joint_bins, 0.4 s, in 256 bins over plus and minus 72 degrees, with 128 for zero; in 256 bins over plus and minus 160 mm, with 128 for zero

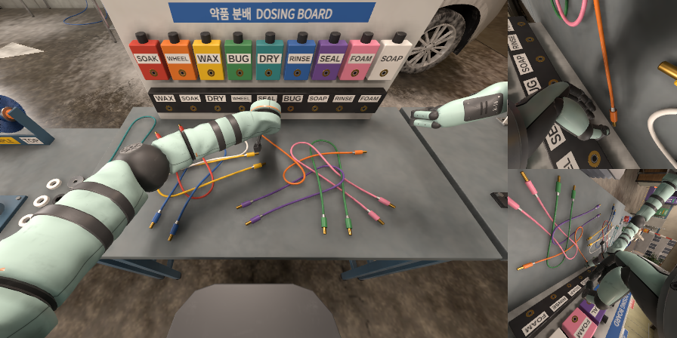R joints 29 59 24 117 128 -111 -55, 476 -345 1077, 80 -1 -59, -19 94 -27, 0, tips 15 31 90, 16 47 91, 5 36 62. L joints 79 14 -63 63 43 -75 9, 672 -18 882, 60 54 -60, -48 83 27, 22, tips 12 -11 104, 16 -48 92, 4 -43 98. Torso joints 215. Base. Head 0 45. Camera 156 -2 1327, 58 0 -81, 0 -100 0

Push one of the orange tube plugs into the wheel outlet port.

128 128 128 128 128 128 128 1 128 128 128 128 128 128 128 128 128 127 129 124 127 126 134 128 79 128 128 128 128 128 128 128 125 133 127 128 128 128 128 128
